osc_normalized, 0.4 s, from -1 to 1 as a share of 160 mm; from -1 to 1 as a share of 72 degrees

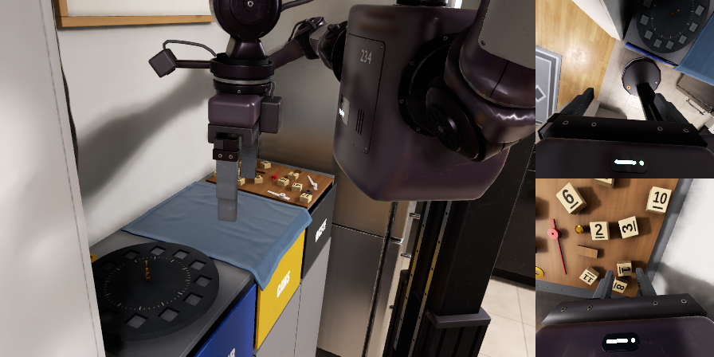R 241 -726 53, 0 0 -100, 96 -28 0, 40. L 328 159 342, 0 0 -100, -28 -96 0, 110. Base. Camera 365 605 553, -14 -90 -40, -99 14 5

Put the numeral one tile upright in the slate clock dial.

[0.002, 0.000, -0.107, 0.000, 0.000, 0.000, 0.28, 0.002, -0.001, 0.000, 0.000, 0.000, 0.000, -1.00, 0.000, 0.000, 0.000]
